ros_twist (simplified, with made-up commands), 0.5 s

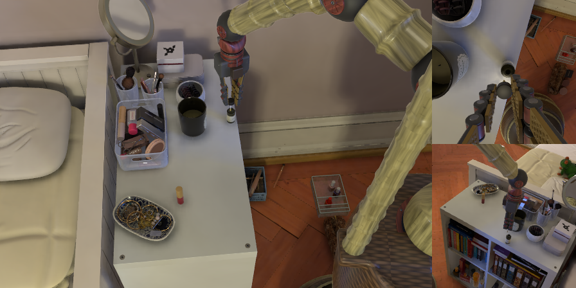R 495 498 126, -1 0 -100, 46 -89 0, 20. Camera -471 441 1192, 59 6 -80, 10 -99 -1

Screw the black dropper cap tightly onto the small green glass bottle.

twist: {linear: {x: 0.021, y: 0.000, z: 0.000}, angular: {x: 0.01, y: 0.00, z: 0.11}}
gripper: {position: 0.008}
